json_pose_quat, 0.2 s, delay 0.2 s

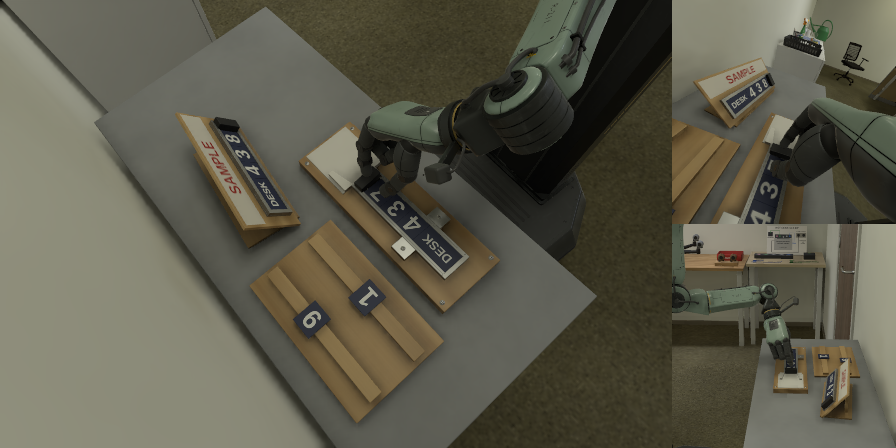R 467 10 865, 34 -1 -94, 2 -100 2, 13, tips 20 33 148, 20 79 150, 8 53 89, -13 49 79. Base. Camera 665 256 1457, -16 -35 -92, -80 59 -9
{"arm": {"position": [0.467, 0.010, 0.865], "rotation": [0.006, 0.985, 0.012, 0.174], "gripper": 0.013, "thumb": [0.020, 0.033, 0.148], "index": [0.020, 0.079, 0.150], "middle": [0.008, 0.053, 0.089], "ring": [-0.013, 0.049, 0.079]}, "base": [0.000, 0.000, 0.000]}

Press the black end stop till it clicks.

{"arm": {"position": [0.467, 0.011, 0.883], "gripper": 0.023, "thumb": [0.020, 0.025, 0.148], "index": [0.019, 0.087, 0.150]}}
